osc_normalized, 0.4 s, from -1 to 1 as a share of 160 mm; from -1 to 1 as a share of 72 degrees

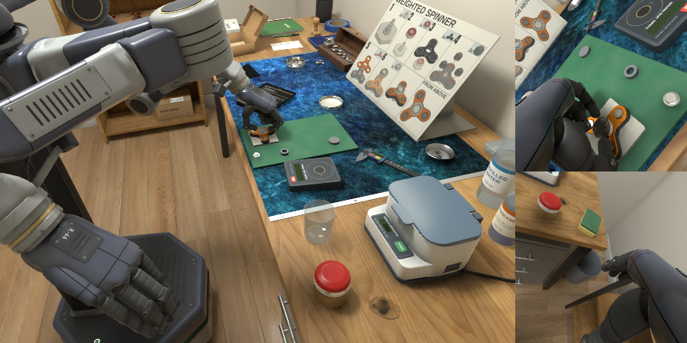R 267 -471 187, 0 0 -100, 94 -34 0, 96, tips 15 -12 123, 21 106 124, 4 106 125, -13 107 122, -28 104 102. L 487 105 28, 0 0 -100, -98 21 0, 16, tips 17 -25 106, 17 -69 108, 7 -43 74, -10 -40 66, -21 -40 59. Base. Camera 429 -732 594, 3 76 -65, 100 -9 -5

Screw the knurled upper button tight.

[0.000, -0.002, -0.001, 0.000, 0.000, 0.000, -1.00, 0.000, 0.000, 0.000, 0.000, 0.000, 0.000, 0.000, 0.000, 0.000, 0.000, 0.000, 0.000, 0.000, 0.000, 0.000, -0.003, 0.001, 0.003, -0.003, -0.002, 0.363, 0.82, 0.000, -0.028, 0.000, 0.000, 0.030, 0.000, 0.000, 0.000, 0.000, 0.000, 0.000, 0.000, -0.002, 0.007, 0.005, 0.000, 0.000, 0.000]
